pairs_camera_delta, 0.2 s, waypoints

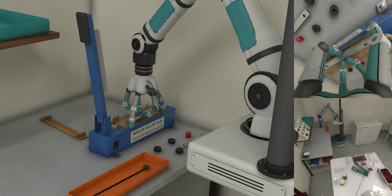R -19 59 1670, -5 94 34, -80 -24 55, 15, tips 0 -16 133, 89 -29 145, 9 12 133, -9 12 133, -89 -29 145. Base. Camera 1498, 5 -94 -33

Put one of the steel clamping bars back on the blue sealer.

position x=+0 y=+9 z=+3 grip=-14 thumb thumb_x=+0 thumb_y=+12 thumb_z=-10 index index_x=+1 index_y=+0 index_z=+0 middle middle_x=+0 middle_y=-10 middle_z=-6 ring ring_x=+0 ring_y=-10 ring_z=-6 little little_x=+0 little_y=+0 little_z=+0 | base forward=+0 left=+0 turn_left=+0.0
